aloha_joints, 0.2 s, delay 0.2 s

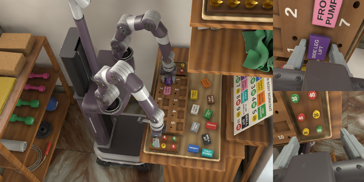R joints 26 11 22 116 0 32 -27, 343 -329 922, -1 1 -100, 0 -100 -1, 94. L joints -12 22 32 115 1 12 -79, 347 128 820, -1 0 -100, -100 0 1, 54. Torso joints 664. Base. Camera 514 -1093 2443, -18 56 -81, 98 17 -10
[-0.205, 0.377, 0.555, 2.007, 0.019, 0.215, -1.386, 0.57, 0.460, 0.190, 0.381, 2.019, 0.003, 0.559, -0.463, 1.00, 0.664, 0.000, 0.000, 0.000]

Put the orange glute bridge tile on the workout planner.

[-0.207, 0.354, 0.542, 2.017, 0.016, 0.241, -1.380, 0.57, 0.461, 0.189, 0.381, 2.020, 0.003, 0.559, -0.464, 1.00, 0.664, 0.000, 0.000, 0.000]
